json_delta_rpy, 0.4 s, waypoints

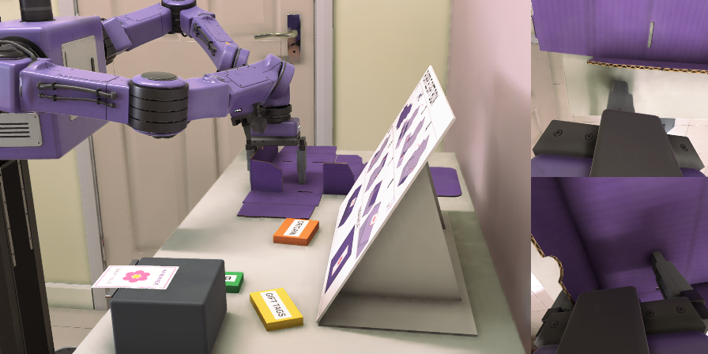R 519 -8 794, 2 0 -100, 99 -13 2, 92. L 460 195 801, 23 -3 -97, -26 -97 -3, 0. Base. Camera 591 -1302 1198, -7 95 -30, 100 7 -3

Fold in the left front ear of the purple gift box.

{"right": {"position": {"x": 1.8, "y": -0.1, "z": -15.0}, "rotation": {"roll": 0.2, "pitch": 2.6, "yaw": 0.0}}, "left": {"position": {"x": 69.4, "y": -2.0, "z": 5.3}, "rotation": {"roll": -4.7, "pitch": 5.7, "yaw": 1.7}}}
